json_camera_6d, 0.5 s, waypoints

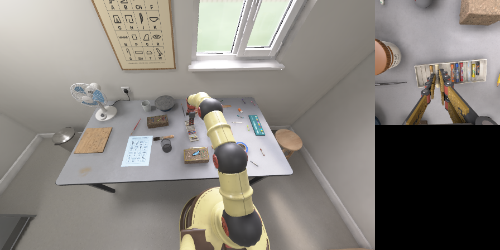R 33 -20 1176, 0 61 79, 18 78 -60, 10. Base. Head -3 53. Camera 992, 0 -60 -80
{"arm": {"position": [0.033, -0.020, 1.176], "rotation": [0.983, -0.145, 0.112, 0.183, 0.776, -0.603], "gripper": 0.010}, "base": [0.000, 0.000, 0.000], "head": [-0.050, 0.921]}

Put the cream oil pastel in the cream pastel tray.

{"arm": {"position": [0.019, -0.035, 1.192], "rotation": [0.974, -0.180, 0.141, 0.228, 0.776, -0.589], "gripper": 0.007}, "base": [0.000, 0.000, 0.000], "head": [-0.050, 0.921]}
